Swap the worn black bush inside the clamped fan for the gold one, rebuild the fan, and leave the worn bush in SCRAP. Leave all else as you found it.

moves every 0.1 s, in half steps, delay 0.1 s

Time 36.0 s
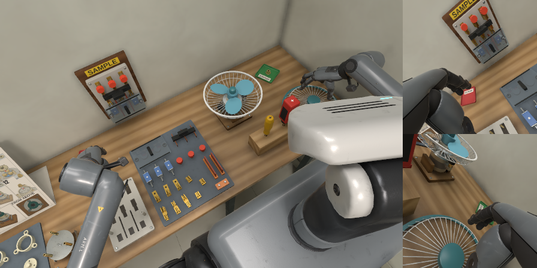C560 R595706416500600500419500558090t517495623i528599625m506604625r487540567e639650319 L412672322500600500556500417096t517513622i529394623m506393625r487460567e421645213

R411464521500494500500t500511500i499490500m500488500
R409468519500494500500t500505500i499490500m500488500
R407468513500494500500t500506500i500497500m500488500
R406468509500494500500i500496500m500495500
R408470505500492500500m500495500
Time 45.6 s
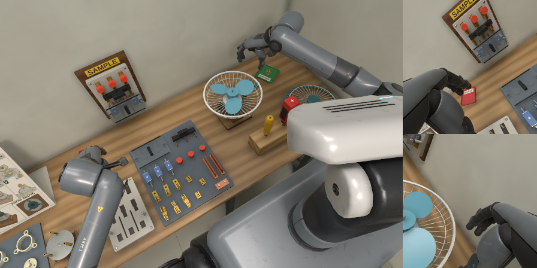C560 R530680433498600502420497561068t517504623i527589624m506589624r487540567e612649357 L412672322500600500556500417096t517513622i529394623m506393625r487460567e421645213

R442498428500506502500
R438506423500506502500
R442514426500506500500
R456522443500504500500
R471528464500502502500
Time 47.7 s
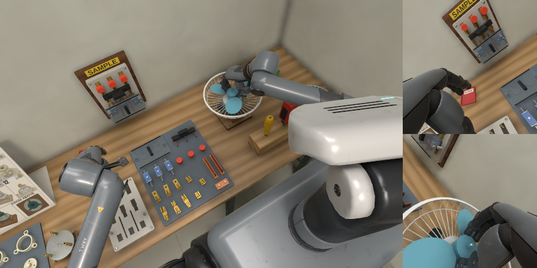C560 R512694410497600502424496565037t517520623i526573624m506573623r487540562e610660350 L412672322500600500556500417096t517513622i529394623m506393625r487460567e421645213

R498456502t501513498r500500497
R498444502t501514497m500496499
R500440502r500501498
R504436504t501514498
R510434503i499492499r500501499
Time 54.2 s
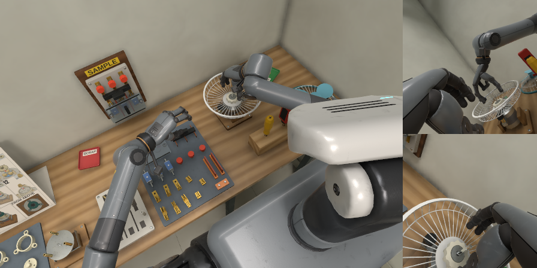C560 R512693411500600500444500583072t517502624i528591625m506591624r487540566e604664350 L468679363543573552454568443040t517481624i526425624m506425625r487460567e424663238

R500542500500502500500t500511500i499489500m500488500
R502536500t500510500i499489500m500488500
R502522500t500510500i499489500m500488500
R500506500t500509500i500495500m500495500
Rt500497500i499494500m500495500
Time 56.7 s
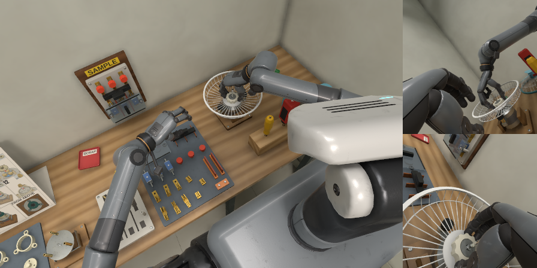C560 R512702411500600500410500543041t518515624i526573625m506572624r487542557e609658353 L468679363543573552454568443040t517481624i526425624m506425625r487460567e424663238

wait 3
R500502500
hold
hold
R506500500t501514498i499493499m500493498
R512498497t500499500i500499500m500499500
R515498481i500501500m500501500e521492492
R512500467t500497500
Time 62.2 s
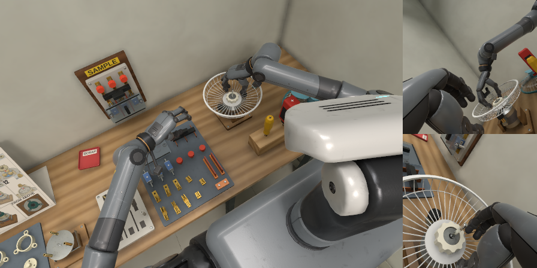C560 R517701416500600500409500542046t516517623i527580625m506579624r487540565e612654354 L468679363543573552454568443040t517481624i526425624m506425625r487460567e424663238

R485502461i500497499r500500501
R476502452i499491500
R480500449i499488500
R477500466i499488500
R473502488i499491499m500493499
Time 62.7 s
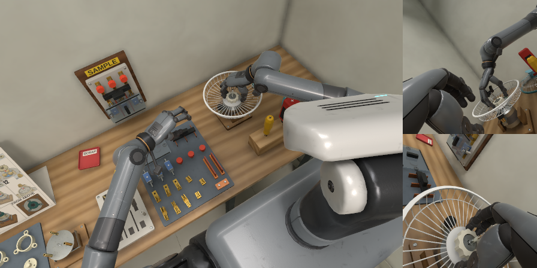C560 R514701408500600500409499542054t517513624i527583625m506585625r487540566e613656352 L467679363543573552454568443040t517481624i526425624m506425625r487460567e424663238

R466502507i500499500m500493500
R467500517i500503500m500496500
R486500527i500504500m500499500
R509498539i500503500m500501500
R520498555t497508499
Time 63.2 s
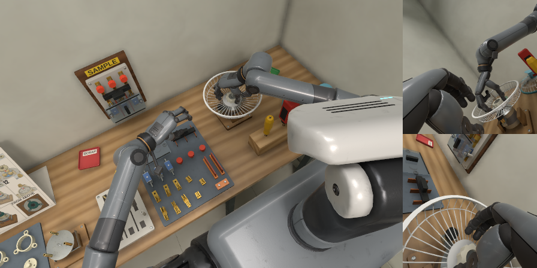C560 R508701409500600499409501542055t520507624i526578624m506578624r487540566e606658355 L468679363543573552454568443040t517481624i526425624m506425625r487460567e424663238

R519500561t495513499
R507500542t496515499m500501500
Rt498511499
Rt500501500
Rt501497501
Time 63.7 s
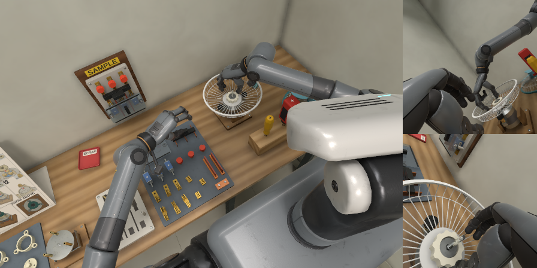C560 R511701419500600500409500542045t515518623i526579625m506579624r487540566e605656357 L468679364543574552454568443040t517481624i526425624m506425625r487460567e424663238

R502500500t502495501
Rt503496501
R510500501
R528500498t501499500
R537500489t500501500
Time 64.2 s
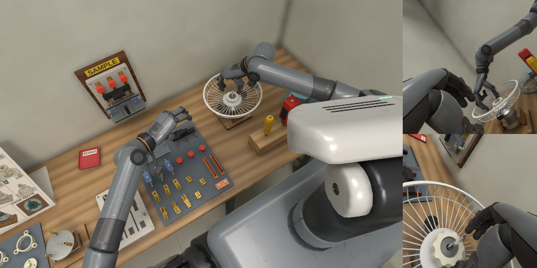C560 R512701419500600500409500542050t517513624i526579625m506580624r487540566e605655357 L468679363543573552454568443040t517481624i526425624m506425625r487460567e424663238

R536500477
R518500469
R493500462r500500501
R478502454
R480500447i499490500
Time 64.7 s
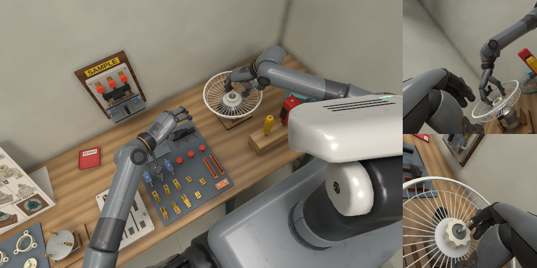C560 R517701414500600501409499543053t517514624i527587625m506580624r487540566e613655353 L468679364543574552454568443040t517481624i526425624m506425625r487460567e424663238

R481500457i499488500
R474502478i499490500
R468502498m500491499
R463500511i500501500m500493499
R476500522i500503500m500498500
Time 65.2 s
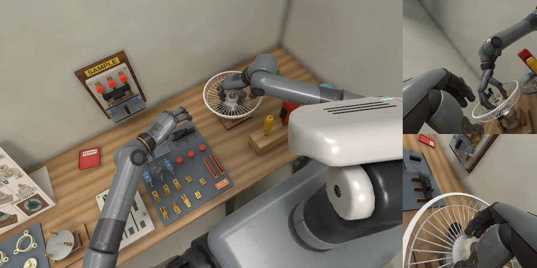C560 R510701406500600500409500542047t517514624i526576625m506580625r487540566e609657353 L468679363543573552454568443040t517481624i526425624m506425625r487460567e424663238

R501500534i500504500m500501500
R518498549t497507499
R521500563t494510499
R522502552t494514499m500501500
R530500526t497513499
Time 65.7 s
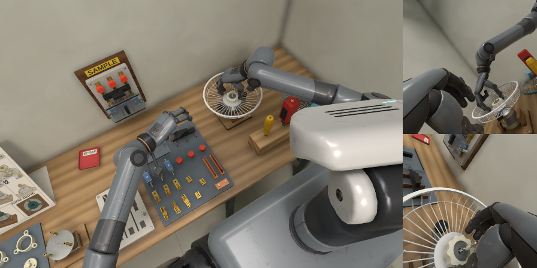C560 R511701416500600500409500542056t518507623i527579625m506579624r487540566e606656356 L468679363543573553454568443040t517481624i526425624m506425625r487460567e424663238

R538498495t500504500
R536498473t501498501
R521498464t502496501
R495500464
R479502456i499494500
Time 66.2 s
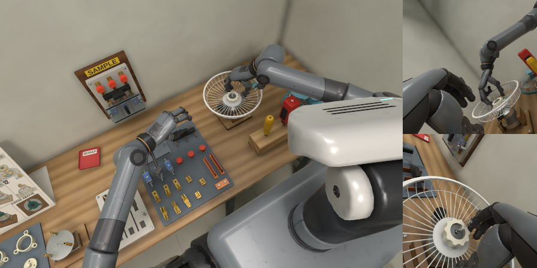C560 R519701415500600501409499542051t516515624i527585625m506579624r487540567e612654353 L468679363543573553454568443040t517481624i526425624m506425625r487460567e424663238

R478500448i499489500
R479500457i499488500
R474502476i499489500
R470502498i500496500m500492500
R465502513i500502500m500494500
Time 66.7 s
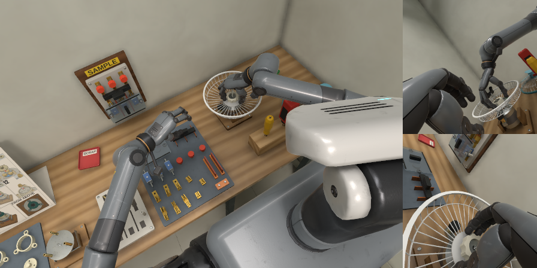C560 R512701406500600500409500542049t517514624i526576625m506583625r487540567e611657352 L468679363543573553454568443040t517481624i526425624m506425625r487460567e424663238

R476500522i500504500m500498500
R498498532m500501500
R516498547t498507500
R521500563t495510500i500501500
R522500552t495515500
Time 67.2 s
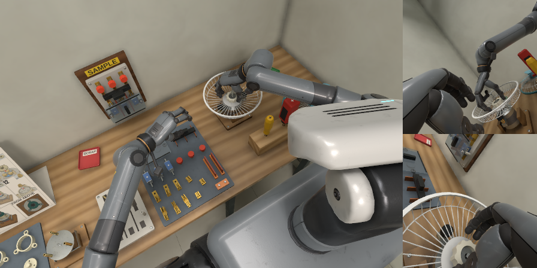C560 R510701412500600500409501542059t520504624i526579625m506579625r487540567e606657355 L468679363543573553454568443040t517481624i526425624m506425625r487460567e424663238

R530500526t498514499
R538500495t500504500
R536498473t501498500
R521498464t501496500
R495500464
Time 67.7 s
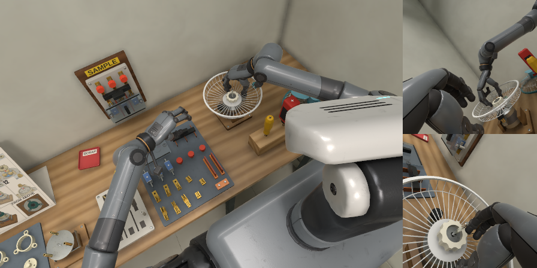C560 R517701416500600500409500542045t516517624i527579625m506579625r487540567e611654354 L467679363543573552454568443040t517481624i526425624m506425625r487460567e424663238

R479502456
R478500448t500499500i499490500
R479500457i499488500
R474502476i499489499
R470500498i500495499m500493499
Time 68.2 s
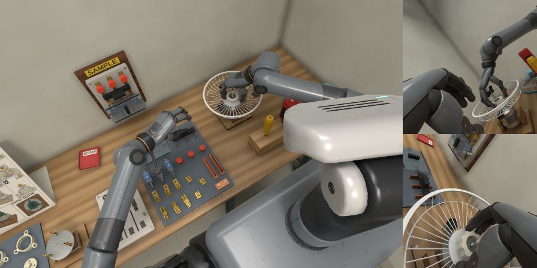C560 R512701406500600500409500542051t516514623i526578625m506585625r487540567e611657352 L467679363543573553454568443040t517481624i526425624m506425625r487460567e424663238

R465500513i500502500m500494499
R476500524m500498499
R498500532i500504500m500501500
R516500547t499507500i500502500
R521500561t496511500
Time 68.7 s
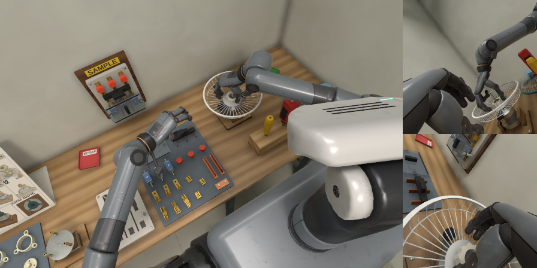C560 R508701410500600499409501542056t520506624i526578624m506578624r487540567e606657355 L468679363543573553454568443040t517481624i526425624m506425625r487460567e424663238

R522502552t496515500
R530500526t498514499
R538498495t500504500
R538498473t501498500
R521498464t501496500e531490486
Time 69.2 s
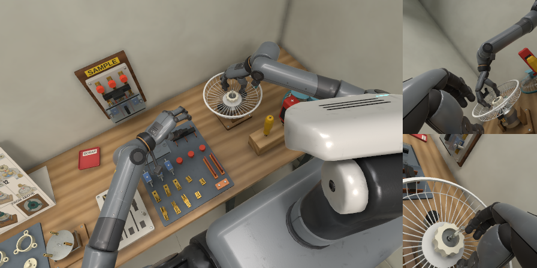C560 R515701418500600500409500542045t516518623i527579624m506580624r487540567e609654355 L467679364543574552454568443040t517481624i526425624m506425625r487460567e424663238

R495500464
R477502456t500498500i499494500
R478500448i499490500
R481500459i499488500
R477502482i499490499m500494499
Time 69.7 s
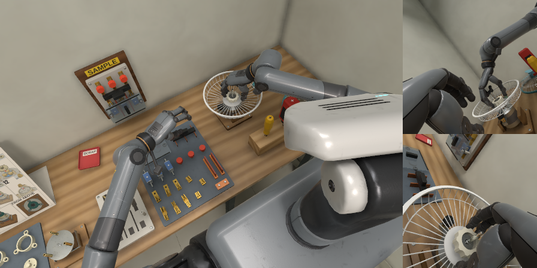C560 R514700408500600500409500542054t517514623i527584625m506585625r487540567e613655352 L467679364543573552454568443040t517481624i526425624m506425625r487460567e424663238

R483502507i500497500m500492499
R498500528i500502500m500494499
R504500528i500504501
R501498514i500503500m500500501
Rm500502501
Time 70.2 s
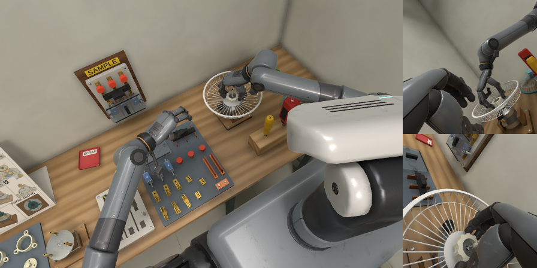C560 R512701410500600500409500542047t517514623i526578625m506578624r487540567e610655354 L468679363543574552454568443040t517481624i526425624m506425625r487460567e424663238

hold
hold
hold
hold
hold
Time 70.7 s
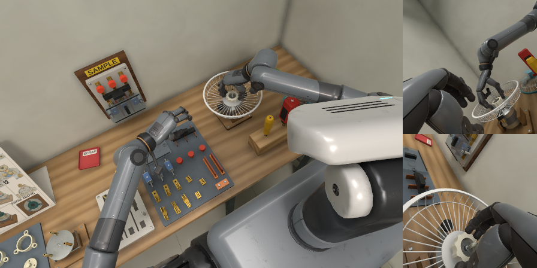C560 R512701411500600500409500542049t517513623i526579624m506579625r487540567e610655354 L468679363543573552454568443040t517481624i526425624m506425625r487460567e424663238

hold
R498502500i500495500m500495500
hold
Rm500495500
R500498500500498500500t500503500i500501500m500500499
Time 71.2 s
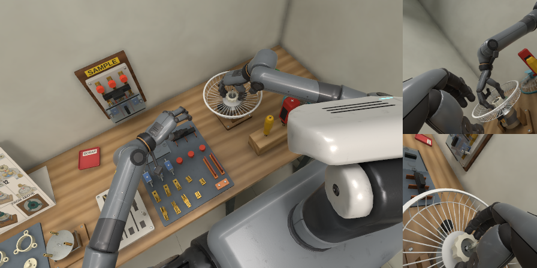C560 R512701411500600500409500542046t516513623i526576625m506576625r487540567e609655354 L468679363543573552454568443040t517481624i526425624m506425625r487460567e424663238

R500494498500492500500t501510500i500498500m500498499r500500499
R500490500500480500500t501516498i500495499m500495498r500500497
R500492500500450500500t501517498i499493499m500494499
R500496500500420500500t501517497i499492499m500492498r500500497
R498500502500406500500i499491499r500500497
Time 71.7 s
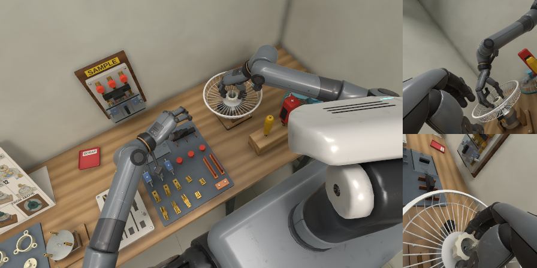C560 R512699410500600500403500523042t516516623i526575624m506575624r487540564e609652357 L468679363543573552454568443040t517481624i526425624m506425625r487460567e424663238

R498498502498410500500m500491498r500500497
R498496500498444502500r500500497
hold
Rm500493498r500501497
hold
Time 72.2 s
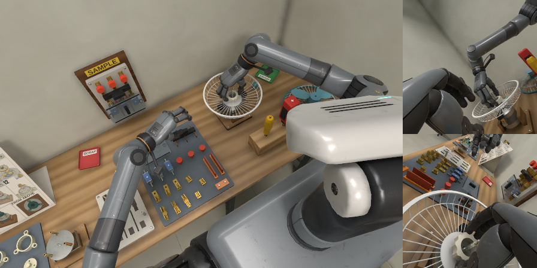C560 R512699410499600500407499464042t517516623i526574625m506573624r487540560e599649364 L468679363543574552454568443040t517481624i526425624m506425625r487460567e424663238

hold
Rr500501498 L498500500
R500502502
hold
hold
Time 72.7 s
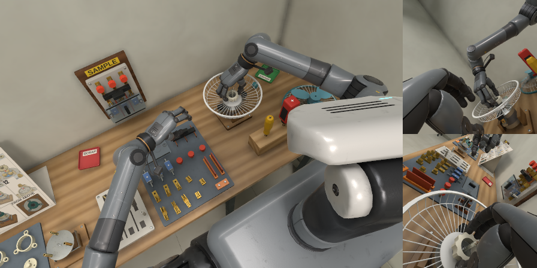C560 R512699410499600500407499464042t517516623i526575625m506574624r487542557e599649364 L468679363543573552454568443040t517481624i526425624m506425625r487460567e424663238

hold
R500480502
R502460502
R502450500
R502448498
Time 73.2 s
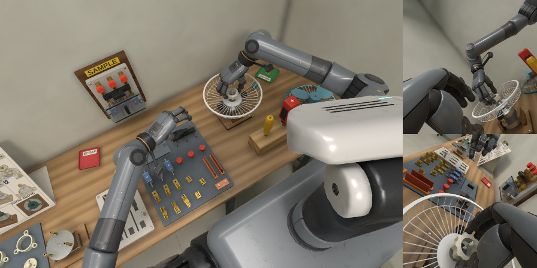C560 R512695411499600500407499464042t516516623i526575625m506574624r486542556e599647365 L467679363543573552454568443040t517481624i526425624m506425625r487460567e424663238

R504450502
R515460509500504498500
R540470523500506498500
R563480535500508500500
R580490544500512500500
